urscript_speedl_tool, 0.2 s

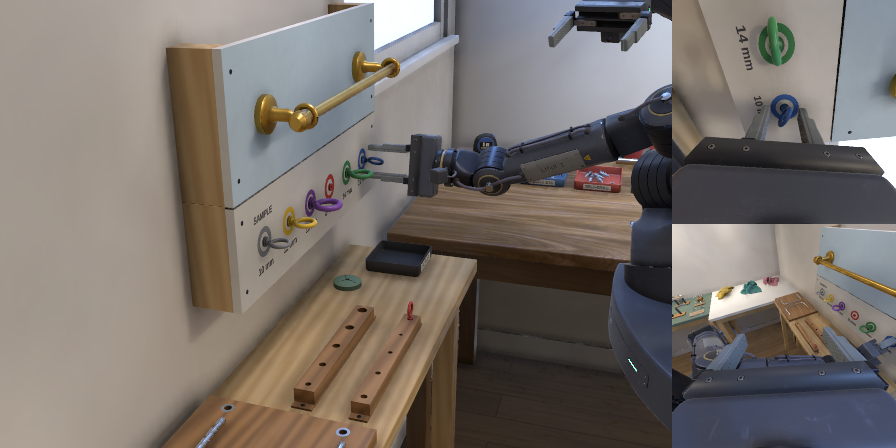R 405 180 1260, -60 35 -72, -76 2 64, 110. L 61 409 1378, -93 0 36, 7 -98 19, 40. Camera 638, -1 36 93, 100 3 0

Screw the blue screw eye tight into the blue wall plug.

speedl(in_tool([0.000, 0.000, 0.000, 0.00, 0.00, 0.00]), a=5) # right
rq_move(0) # right
speedl(in_tool([0.000, 0.000, 0.000, 0.03, 0.00, -2.10]), a=5) # left
rq_move(162) # left
